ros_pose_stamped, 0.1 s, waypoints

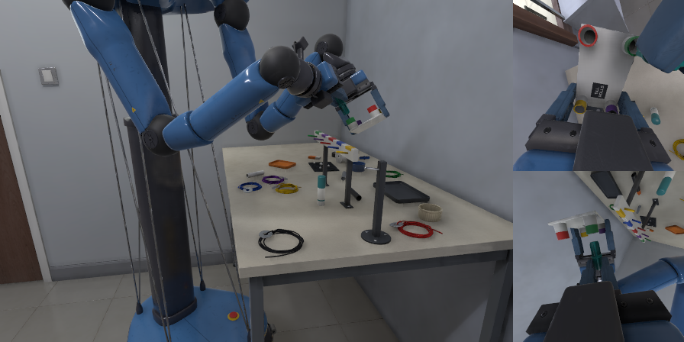R 506 165 346, -2 95 -30, -81 -19 -55, 15. L 542 261 280, 56 1 -83, -77 -35 -53, 79. Base. Camera 905 -506 392, -68 67 -28, 71 71 -3
right_pose: {position: {x: 0.5056, y: 0.1650, z: 0.3463}, orientation: {x: -0.718, y: 0.364, z: 0.277, w: 0.524}}
right_gripper: {position: 0.0149}
left_pose: {position: {x: 0.5415, y: 0.2614, z: 0.2803}, orientation: {x: -0.788, y: 0.542, z: -0.236, w: 0.171}}
left_gripper: {position: 0.0791}
base: {forward: 0.0000, left: 0.0000, turn_left: 0.000}

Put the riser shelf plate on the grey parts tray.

right_pose: {position: {x: 0.5080, y: 0.1645, z: 0.3420}, orientation: {x: -0.716, y: 0.360, z: 0.281, w: 0.527}}
right_gripper: {position: 0.0002}
left_pose: {position: {x: 0.5416, y: 0.2613, z: 0.2804}, orientation: {x: -0.789, y: 0.540, z: -0.238, w: 0.171}}
left_gripper: {position: 0.0691}
base: {forward: 0.0000, left: 0.0000, turn_left: -0.001}
